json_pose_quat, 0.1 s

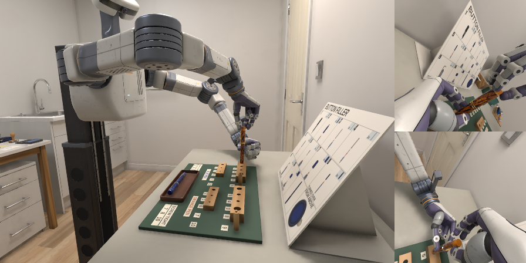R 548 29 979, -3 0 -100, 68 73 -2, 20, tips 15 29 124, 24 64 126, 6 65 125, -10 40 66, -21 39 60. L 549 34 888, -39 -92 1, -92 39 8, 9, tips 15 -34 124, 22 -57 126, 6 -58 125, -10 -43 56, -22 -41 51. Base. Camera 570 -825 1121, -22 96 -18, 97 22 -3
{"right": {"position": [0.548, 0.029, 0.979], "rotation": [0.016, -0.367, -0.930, 0.004], "gripper": 0.020, "thumb": [0.015, 0.029, 0.124], "index": [0.024, 0.064, 0.126], "middle": [0.006, 0.065, 0.125], "ring": [-0.010, 0.040, 0.066], "little": [-0.021, 0.039, 0.060]}, "left": {"position": [0.549, 0.034, 0.888], "rotation": [0.607, 0.412, -0.569, 0.370], "gripper": 0.009, "thumb": [0.015, -0.034, 0.124], "index": [0.022, -0.057, 0.126], "middle": [0.006, -0.058, 0.125], "ring": [-0.010, -0.043, 0.056], "little": [-0.022, -0.041, 0.051]}, "base": [0.000, 0.000, 0.000]}

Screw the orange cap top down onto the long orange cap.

{"right": {"position": [0.548, 0.027, 0.978], "rotation": [0.018, -0.260, -0.966, -0.003], "little": [-0.022, 0.039, 0.060]}, "left": {"gripper": 0.000, "thumb": [0.019, -0.058, 0.115], "index": [0.021, -0.043, 0.121], "middle": [0.006, -0.049, 0.121], "little": [-0.021, -0.041, 0.051]}}
